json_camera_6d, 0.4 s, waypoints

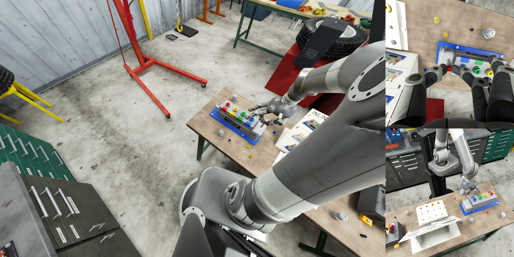R 401 -39 702, -5 46 89, -84 -50 20, 6, tips 0 -16 175, 30 95 176, 0 13 177, -30 99 175. Base. Camera 820, 0 -49 -87
{"arm": {"position": [0.401, -0.039, 0.702], "rotation": [-0.536, 0.737, -0.412, -0.843, -0.498, 0.204], "gripper": 0.006, "thumb": [0.000, -0.016, 0.175], "index": [0.030, 0.095, 0.176], "middle": [0.000, 0.013, 0.177], "ring": [-0.030, 0.099, 0.175]}, "base": [0.000, 0.000, 0.000]}

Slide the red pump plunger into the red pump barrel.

{"arm": {"position": [0.304, -0.149, 0.742], "rotation": [-0.534, 0.739, -0.411, -0.843, -0.499, 0.198], "gripper": 0.000, "thumb": [0.000, -0.009, 0.172], "index": [0.030, 0.096, 0.176], "middle": [0.000, 0.000, 0.172], "ring": [-0.030, 0.099, 0.175]}, "base": [0.000, 0.000, 0.000]}
